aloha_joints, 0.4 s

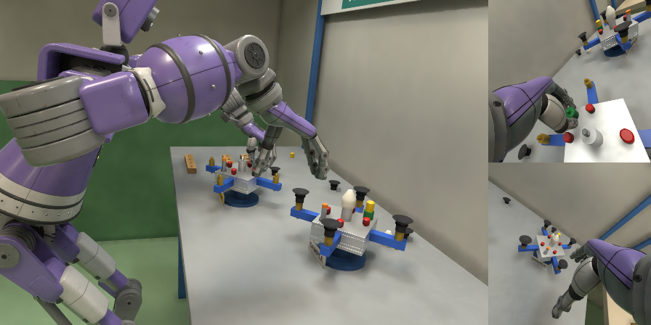R joints 108 94 -63 124 -99 72 -148, 433 -369 250, 0 0 -100, 100 0 0, 96, tips 15 -12 123, 21 106 124, 4 106 125, -13 107 122. L joints 133 39 -119 119 51 -50 76, 507 59 114, 2 -1 -100, -92 38 -2, 15, tips 15 -31 124, 24 -62 125, 7 -60 125, -10 -43 56. Torso joints 415. Base. Camera 199 -972 468, 23 92 -31, 97 -22 6
[2.329, 0.673, -2.081, 2.075, 0.898, -0.881, 1.329, 0.16, 0.015, -0.031, 0.124, 0.024, -0.062, 0.125, 0.007, -0.060, 0.125, -0.010, -0.043, 0.056, 1.881, 1.636, -1.099, 2.161, -1.724, 1.262, -2.579, 1.00, 0.015, -0.012, 0.123, 0.021, 0.106, 0.124, 0.004, 0.106, 0.125, -0.013, 0.107, 0.122, 0.415, 0.000, 0.000, 0.000]

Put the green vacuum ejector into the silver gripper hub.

[2.329, 0.673, -2.081, 2.076, 0.897, -0.881, 1.330, 0.17, 0.015, -0.030, 0.124, 0.024, -0.063, 0.125, 0.007, -0.061, 0.125, -0.010, -0.042, 0.056, 1.882, 1.636, -1.099, 2.162, -1.724, 1.262, -2.579, 1.00, 0.015, -0.012, 0.123, 0.021, 0.106, 0.124, 0.004, 0.106, 0.125, -0.013, 0.107, 0.122, 0.415, 0.000, 0.000, 0.000]
